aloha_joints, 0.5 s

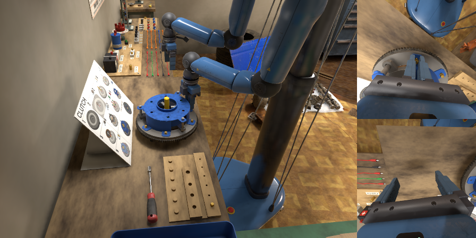R joints 22 -2 108 0 -106 -34, 395 -343 165, 0 0 -100, -20 98 0, 94. L joints -47 0 93 0 -93 70, 324 -44 93, -1 0 -100, -40 92 1, 12. Torso joints 836. Base. Camera 476 855 742, -9 -78 -63, -99 10 1
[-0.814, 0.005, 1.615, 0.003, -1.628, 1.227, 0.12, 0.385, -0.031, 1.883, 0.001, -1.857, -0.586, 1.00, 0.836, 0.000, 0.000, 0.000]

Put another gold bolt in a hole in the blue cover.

[-0.816, 0.001, 1.607, -0.001, -1.608, 1.230, 0.23, 0.385, -0.031, 1.882, 0.001, -1.857, -0.586, 1.00, 0.836, 0.000, 0.000, 0.000]
